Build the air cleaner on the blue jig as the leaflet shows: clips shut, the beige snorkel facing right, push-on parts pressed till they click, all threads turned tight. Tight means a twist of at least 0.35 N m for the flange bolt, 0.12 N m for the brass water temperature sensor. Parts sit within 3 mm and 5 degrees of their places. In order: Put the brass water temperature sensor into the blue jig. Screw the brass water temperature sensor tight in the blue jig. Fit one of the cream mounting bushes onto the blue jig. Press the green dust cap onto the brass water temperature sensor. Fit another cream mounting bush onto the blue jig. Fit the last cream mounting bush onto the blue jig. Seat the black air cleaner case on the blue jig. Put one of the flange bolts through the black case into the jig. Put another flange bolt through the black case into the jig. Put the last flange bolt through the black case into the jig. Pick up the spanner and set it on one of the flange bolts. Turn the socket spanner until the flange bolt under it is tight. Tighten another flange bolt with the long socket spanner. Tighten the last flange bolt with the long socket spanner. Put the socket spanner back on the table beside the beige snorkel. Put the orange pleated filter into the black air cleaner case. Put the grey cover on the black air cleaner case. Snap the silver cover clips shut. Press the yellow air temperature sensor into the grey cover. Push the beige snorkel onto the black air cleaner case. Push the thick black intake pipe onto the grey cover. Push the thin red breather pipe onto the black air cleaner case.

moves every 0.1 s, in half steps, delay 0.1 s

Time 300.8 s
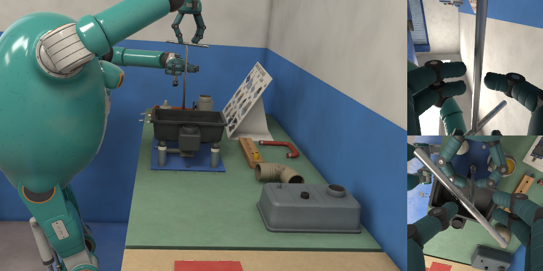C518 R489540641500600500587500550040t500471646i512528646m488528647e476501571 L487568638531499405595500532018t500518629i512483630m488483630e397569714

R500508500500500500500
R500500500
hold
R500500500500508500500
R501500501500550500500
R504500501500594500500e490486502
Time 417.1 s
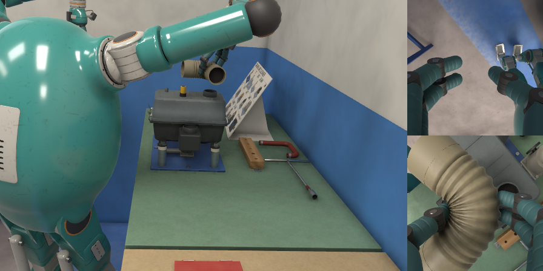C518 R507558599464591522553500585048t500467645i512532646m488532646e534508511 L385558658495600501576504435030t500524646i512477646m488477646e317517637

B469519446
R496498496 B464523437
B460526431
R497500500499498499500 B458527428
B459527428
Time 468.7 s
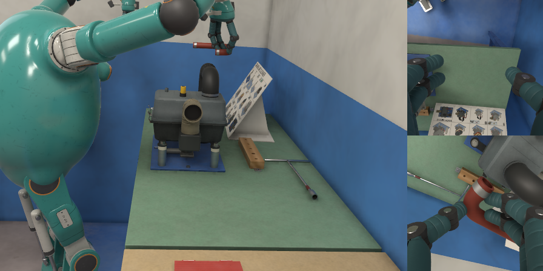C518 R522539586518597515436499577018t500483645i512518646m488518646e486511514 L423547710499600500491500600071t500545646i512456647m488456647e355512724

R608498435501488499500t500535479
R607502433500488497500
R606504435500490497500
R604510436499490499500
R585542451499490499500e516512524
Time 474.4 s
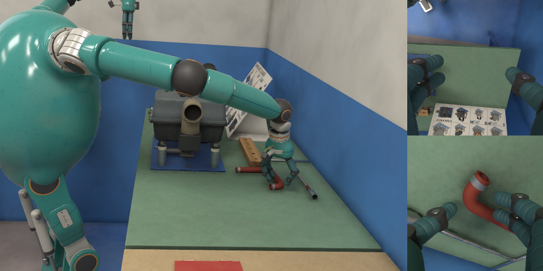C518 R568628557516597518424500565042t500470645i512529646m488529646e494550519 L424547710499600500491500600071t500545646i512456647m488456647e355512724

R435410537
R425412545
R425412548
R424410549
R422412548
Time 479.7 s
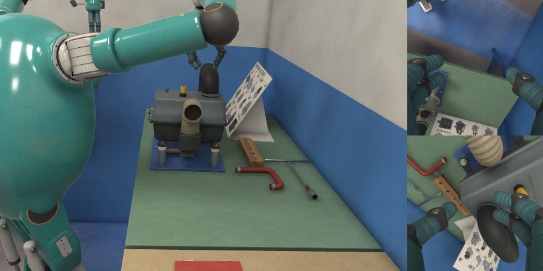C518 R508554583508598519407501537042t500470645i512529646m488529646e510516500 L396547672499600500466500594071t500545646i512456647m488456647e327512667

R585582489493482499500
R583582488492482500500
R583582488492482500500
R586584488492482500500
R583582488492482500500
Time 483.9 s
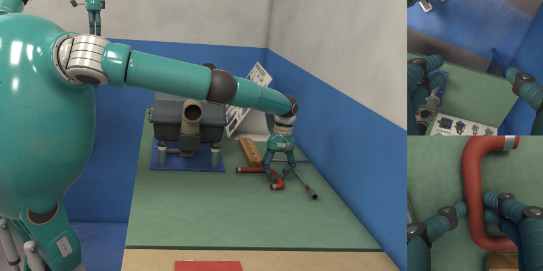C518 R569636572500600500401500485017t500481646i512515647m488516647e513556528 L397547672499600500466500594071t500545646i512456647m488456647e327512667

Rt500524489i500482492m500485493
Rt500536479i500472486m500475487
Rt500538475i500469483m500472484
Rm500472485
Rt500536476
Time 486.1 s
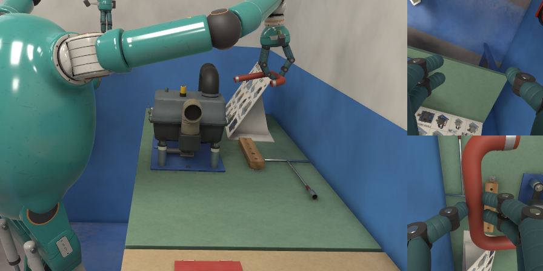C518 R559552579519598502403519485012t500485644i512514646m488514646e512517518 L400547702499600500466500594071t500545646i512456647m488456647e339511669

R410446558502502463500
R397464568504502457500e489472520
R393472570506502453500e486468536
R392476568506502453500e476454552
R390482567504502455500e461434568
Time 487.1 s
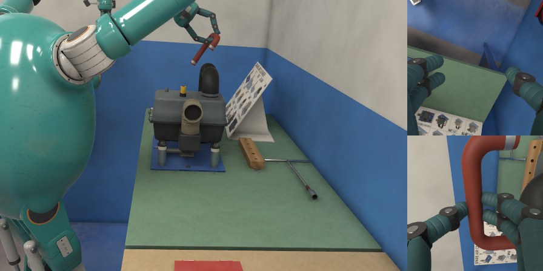C518 R507532614585553507447585493012t500485644i512514646m488514646e491488544 L400547702499600500466499594071t500545646i512456647m488456647e339510668

R392514563507502457500e335460611
R403544557506500462500e338496608
R415574549505500463500e350534604
R431594542503500470500e384570597
R443610534502500477500e405592586
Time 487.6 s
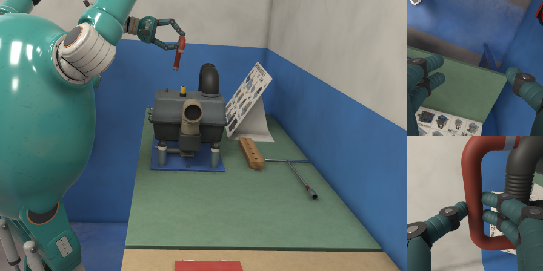C518 R480540630598516507484599498012t500485644i512514646m488514646e450483575 L400547702499600500466499594071t500545646i512456647m488456647e338511668

R458610524502498483500e423592567
R471594516502498489500e449584548
R483558509i500468481m500471484
R494520503
hold
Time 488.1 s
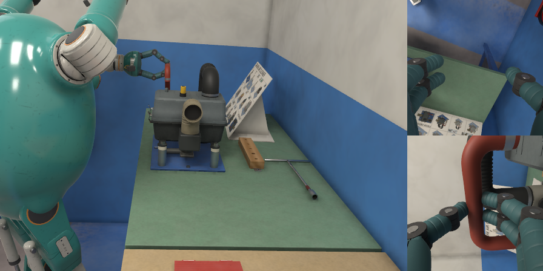C518 R470564636600501507499600500012t500485644i512514646m488514646e432504591 L400547702499600500466499594071t500545646i512456647m488456647e338510668

hold
R501512499500500503500 L500500500
R501524499502500507500
R501520499
hold
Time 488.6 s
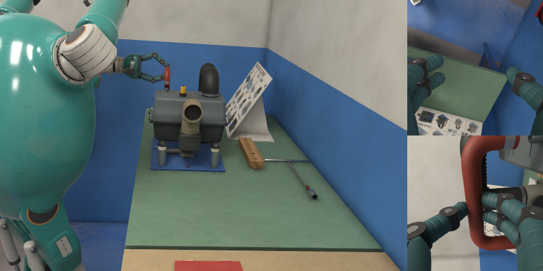C518 R470567636600504507496600500012t500485644i512513646m488514646e433506592 L400547702499600500466500594071t500545646i512456647m488456647e339511668

hold
hold
R500504500
R500508500
R500510500
R500510500
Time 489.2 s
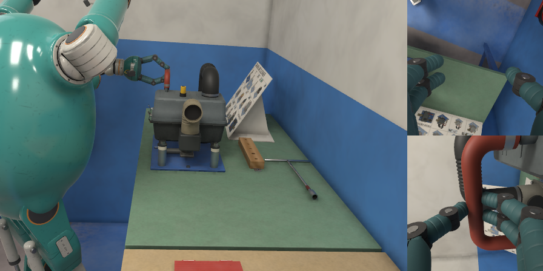C518 R470569635600505507495600501012t500485644i512513646m488514646e433507592 L400547702499600500466499594071t500545646i512456647m488456647e339511668

R500512500
R500512500
R500512500
R500512500t500534479
R500512500
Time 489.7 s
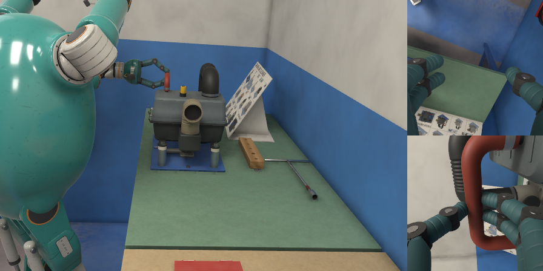C518 R470572635600504507495600501012t500485644i512513646m488514646e433509593 L400547702499600500466499594071t500545646i512456647m488456647e339511668

R500514500
R500500500500500500500
L501500501
hold
hold
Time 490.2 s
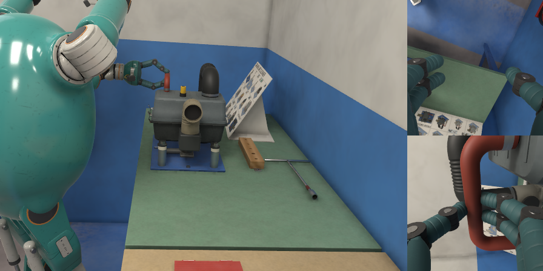C518 R470573635600504507496600501012t500484644i512513646m488513645e433510593 L400547702498600500466500594071t500545646i512456647m488456647e339511668

hold
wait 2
R500504500
R500508500
R500512500499498501500
R500516500
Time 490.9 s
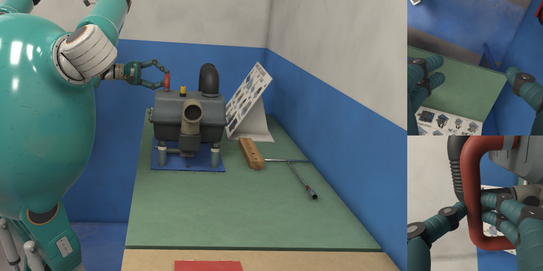C518 R470573635600503507497600501012t500484644i512512646m488513645e433510593 L400547702499600500466499594071t500545646i512456647m488456647e338510668

R500520500
R500522500499500504500
R500526500t500537478i500472484m500475486
R500526500t500539476i500473485m500475486
R501500501499500501500 L503502503
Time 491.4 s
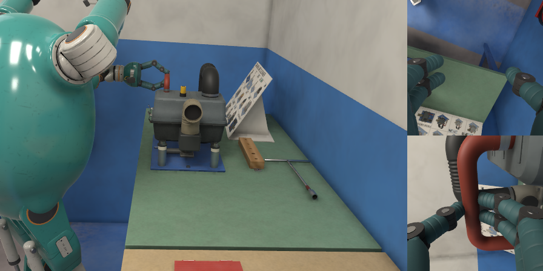C518 R470574635600503507497600502012t500481645i512509645m488510645e433511594 L400547702499600500466500594071t500545646i512456647m488456647e339511668

hold
R501500501500500503500
Ri500472484m500474485 L499494499
hold
hold
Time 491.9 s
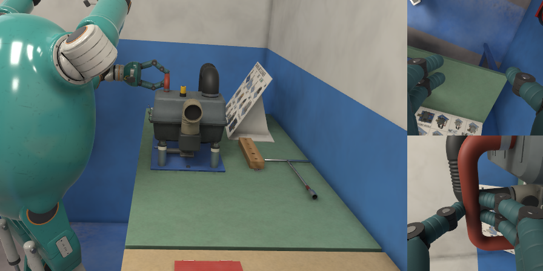C518 R470574635600503507497600502012t500482644i512511646m488511645e433511594 L400547702499600500466499594071t500545646i512456647m488456647e339511669

R500502500497500503500
R500500500
R500498500
R500494500t500538477i500470482m500473484
R500492500
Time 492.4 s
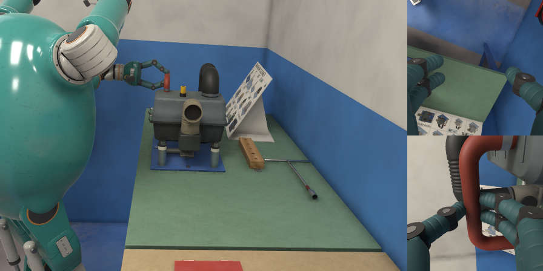C518 R470574635600504507496600501012t500483644i512511646m488512645e433510593 L400547702499600500466499594071t500545646i512456647m488456647e338511668

R500490500
R500488500t500535478i500468481m500470483
R500500500
Rt500533480i500465480m500468482
hold
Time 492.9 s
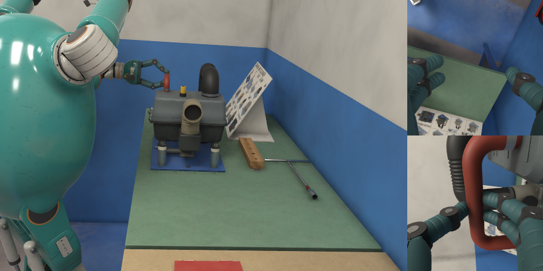C518 R470573635600505507495600501012t500486644i512514646m488515646e434509593 L401547702499600500466499594071t500545646i512456647m488456647e338511668

hold
L500502500
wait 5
Rt500525487i500475487m500477488
Rt500508497i500492497m500493497
Rt500499500i500501500m500501500
Rt500498500i500502500m500502500
Rt500497500i500503500m500503500
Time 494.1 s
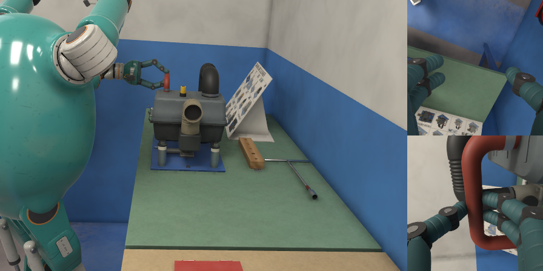C518 R470573635600505507495600501014t500484645i512515647m488516646e433509593 L400547702499600500466499594071t500545646i512456647m488456647e338511668

Rt500496500i500504500m500504500
Rt500490500i500511499m500509500
Rt500492501i500509500
Ri500506500m500505500
hold
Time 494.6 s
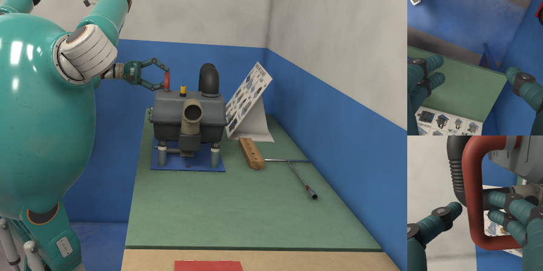C518 R470573635600505507495600501032t500475645i512524646m488524646e433509593 L400547702499600500466500594071t500545646i512456647m488456647e338511668

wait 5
R499498499
hold
hold
R496500499
R463500495
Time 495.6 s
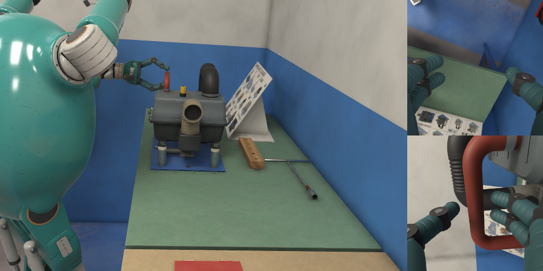C518 R470573635600505507495600501035t500473646i512526646m488525646e433509593 L400547702499600500466499594071t500545646i512456647m488456647e338511668

R426498494
R409496494
R415496494500500500500e429502494
R449498496e443496490
R483500498
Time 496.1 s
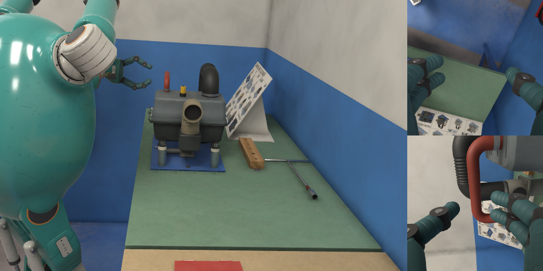C518 R452572634600505508495600501035t500473646i512526646m488525646e422510593 L400547702499600500466500594071t500545646i512456647m488456647e338511668

hold
hold
hold
hold
hold
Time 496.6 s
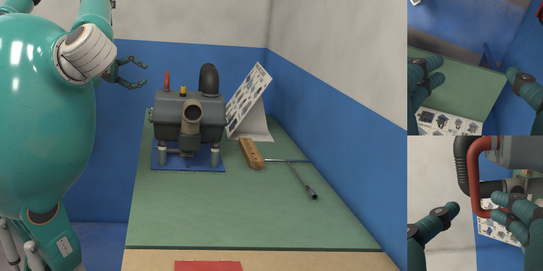C518 R450572634600505507495600501035t500473646i512526646m488525646e419510592 L400547702499600500466500594071t500545646i512456647m488456647e338511668

hold
hold
hold
hold
hold
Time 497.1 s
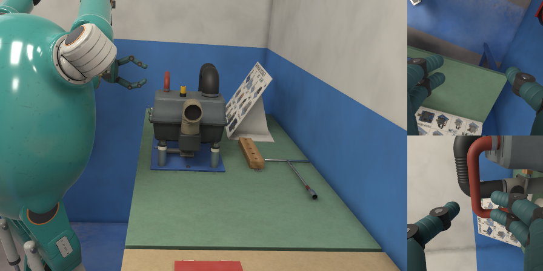C518 R450572634600505507495600501035t500473646i512526646m488525646e419510592 L400547702499600500466499594071t500545646i512456647m488456647e338511668

hold
hold
hold
hold
hold
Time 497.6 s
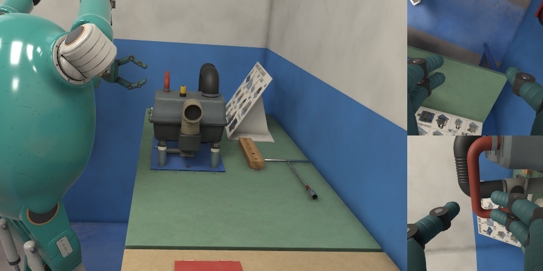C518 R450572634600505507495600501035t500473646i512526646m488525646e419510592 L400547702499600500466499594071t500545646i512456647m488456647e338511668

done
